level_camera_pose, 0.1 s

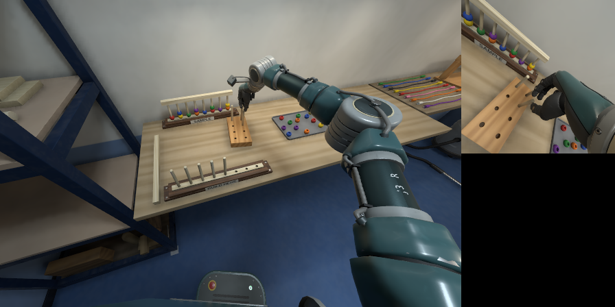R 62 399 625, 1 100 0, -29 0 96, 13, tips 15 33 124, 24 61 126, 7 61 125, -10 41 66, -22 39 60. Base. Camera 1418, 0 76 65, 100 0 0
R516600406501600500471500596013t500500500i500500500m500500500r500500500l500500500 B500500500

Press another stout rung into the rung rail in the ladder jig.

R516604407501600501471500596012i500498500m500499500l501500499
